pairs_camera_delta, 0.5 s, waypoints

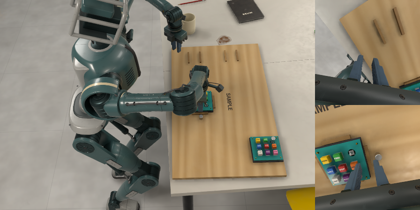R 193 4 1800, 8 65 75, -2 76 -65, 28. L 95 -283 2001, 9 65 76, 73 47 -49, 22. Base. Camera 1450, -8 -65 -76

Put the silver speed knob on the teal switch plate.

R: position x=+1 y=+31 z=-10 rotation rx=+0.2 ry=-0.3 rz=+0.3 | L: position x=+0 y=+0 z=+0 | base forward=+0 left=+0 turn_left=+0.0
